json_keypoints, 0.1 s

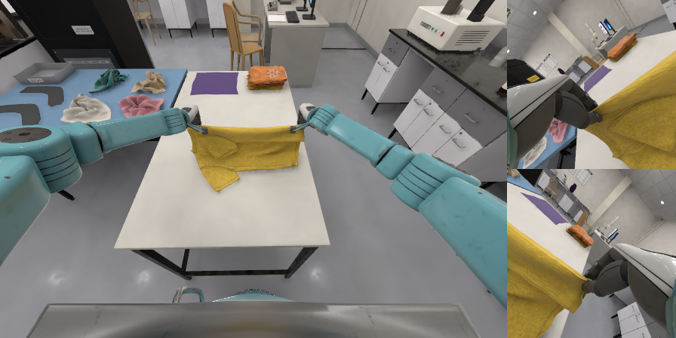R 719 -188 965, 34 0 -94, 94 2 34, 0, tips 14 36 125, 21 49 125, 7 50 125. L 712 221 965, 34 1 -94, -94 -2 -34, 0, tips 15 -34 125, 21 -49 125, 6 -50 126. Base. Head 0 52. Camera 116 0 1447, 62 0 -79, 0 -100 0
{"right": {"points": [677.8, -188.3, 1077.6, 709.7, -188.1, 961.5, 728.5, -187.7, 968.3], "thumb": [13.8, 36.0, 124.7], "index": [21.4, 48.6, 125.1], "middle": [7.2, 49.6, 125.3]}, "left": {"points": [670.5, 220.2, 1077.7, 702.1, 221.1, 961.5, 721.0, 221.4, 968.4], "thumb": [15.2, -34.3, 124.7], "index": [21.1, -48.7, 125.1], "middle": [6.3, -50.0, 125.7]}, "base": [0.0, 0.0, 0.000], "head": [0.000, 0.906]}

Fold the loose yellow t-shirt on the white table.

{"right": {"points": [673.8, -188.2, 1074.6, 705.6, -188.1, 958.4, 724.6, -187.7, 965.4], "thumb": [19.8, 72.8, 105.9], "index": [18.3, 25.4, 113.1], "middle": [4.7, 37.8, 119.0]}, "left": {"points": [666.5, 220.2, 1074.7, 698.2, 221.1, 958.5, 717.0, 221.4, 965.4], "thumb": [19.8, -70.6, 107.1], "index": [18.1, -24.8, 112.5], "middle": [4.9, -37.3, 118.5]}, "base": [0.0, -0.1, 0.000], "head": [-0.002, 0.906]}
